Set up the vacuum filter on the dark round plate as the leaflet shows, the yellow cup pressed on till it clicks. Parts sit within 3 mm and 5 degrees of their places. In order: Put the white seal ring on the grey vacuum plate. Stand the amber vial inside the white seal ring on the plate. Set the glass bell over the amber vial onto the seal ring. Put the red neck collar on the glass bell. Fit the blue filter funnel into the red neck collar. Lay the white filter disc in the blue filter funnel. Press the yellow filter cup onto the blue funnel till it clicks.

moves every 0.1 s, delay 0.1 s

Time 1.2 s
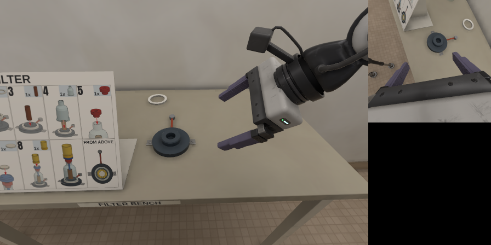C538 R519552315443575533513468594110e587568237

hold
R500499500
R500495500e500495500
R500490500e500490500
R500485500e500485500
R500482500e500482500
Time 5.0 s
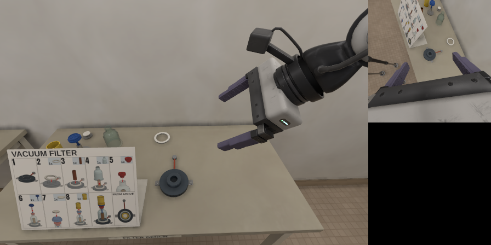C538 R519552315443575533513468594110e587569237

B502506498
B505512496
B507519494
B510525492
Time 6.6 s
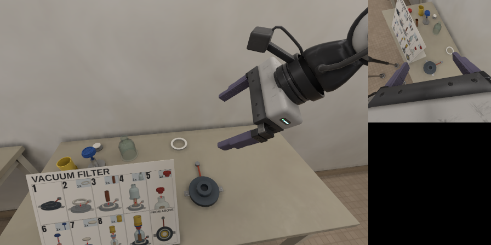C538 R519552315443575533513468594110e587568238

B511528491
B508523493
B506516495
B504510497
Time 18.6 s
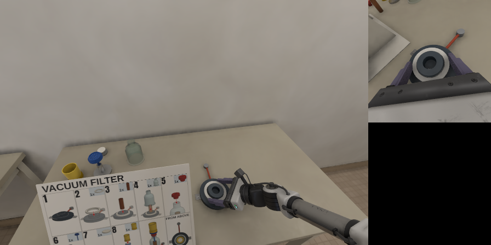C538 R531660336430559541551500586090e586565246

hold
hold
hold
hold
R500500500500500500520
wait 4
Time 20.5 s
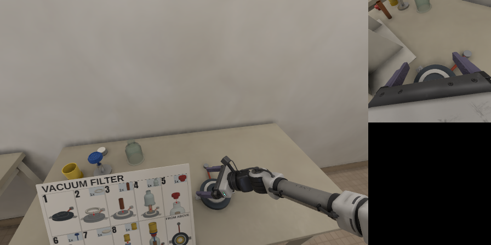C538 R519652342427559535543500590110e584559257

R446482514500482500500e483490550
R446485512500483500500e481492548
R445487509500483499500
R444489505500484499500
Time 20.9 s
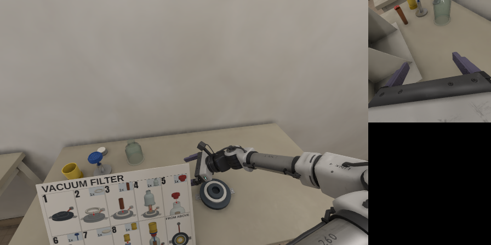C538 R495643348421559513516500599110e578555277

R443490502500484498500
R443492499501484498500
R443493496501484498500
R443495493500485498500e471503537
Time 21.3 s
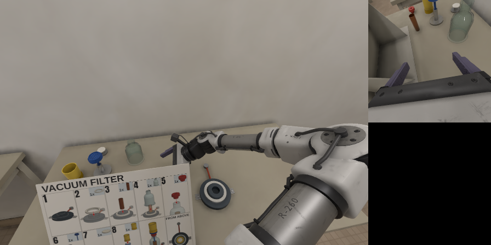C538 R473639349421561495494500600110e567553295

R444495490500485498500e467502537
R444497488501485498500e463500536
R444497488501485498500e459497534
R444499488501486497500e455498532
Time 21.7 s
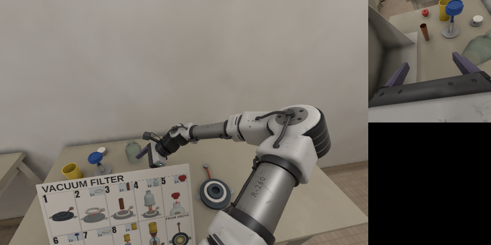C538 R450638345426563479473500596110e554554310

R446500488501487497500e454499529
R452503488501489498500e457501525
R461506489501492499500
R473509491501495499500
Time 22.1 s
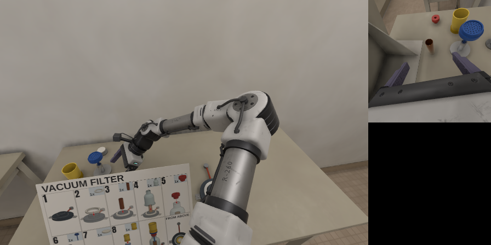C538 R429638340433566466455500589110e536553322

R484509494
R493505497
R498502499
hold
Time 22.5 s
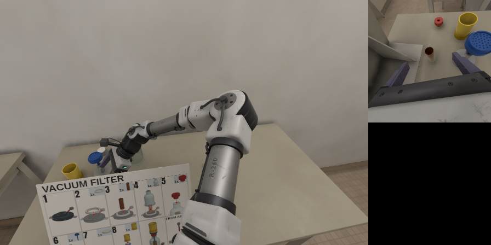C538 R421641338435567464451500587110e529555326

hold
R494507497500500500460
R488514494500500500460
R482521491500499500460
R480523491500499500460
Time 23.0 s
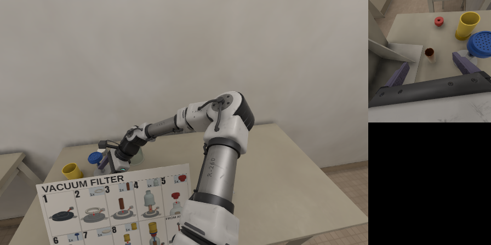C538 R418643337435567464451500587105e527557327

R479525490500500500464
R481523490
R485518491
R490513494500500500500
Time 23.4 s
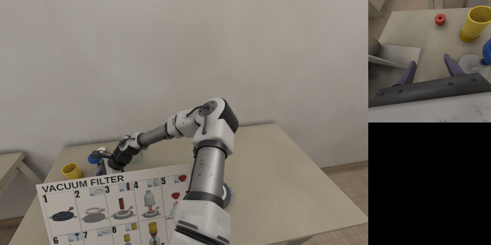C538 R410653333436567463451500587065e520564331

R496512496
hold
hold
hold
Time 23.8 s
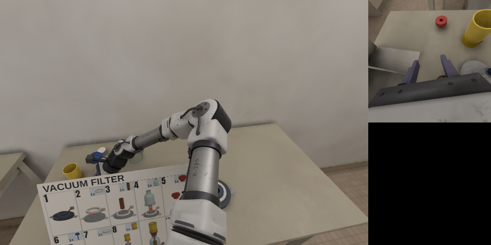C538 R407654331435568465450498587055e517565332

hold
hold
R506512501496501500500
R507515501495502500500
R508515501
